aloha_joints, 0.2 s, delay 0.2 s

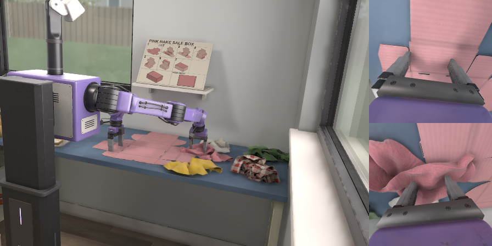R joints 72 52 95 53 -72 -73 16, 641 -471 32, 26 2 -97, -9 100 0, 70. L joints 79 9 79 81 -72 -89 10, 471 -39 15, 0 -1 -100, 100 1 0, 94. Torso joints 757. Base. Camera -1036 -934 629, 92 30 -25, 33 -94 7
[1.379, 0.166, 1.371, 1.412, -1.263, -1.553, 0.177, 1.00, 1.265, 0.900, 1.656, 0.930, -1.262, -1.268, 0.287, 0.74, 0.757, 0.000, 0.000, 0.000]

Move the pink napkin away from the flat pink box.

[1.359, 0.166, 1.364, 1.394, -1.279, -1.539, 0.156, 1.00, 1.318, 0.960, 1.588, 1.188, -1.322, -1.281, 0.527, 0.81, 0.756, 0.000, 0.000, 0.000]
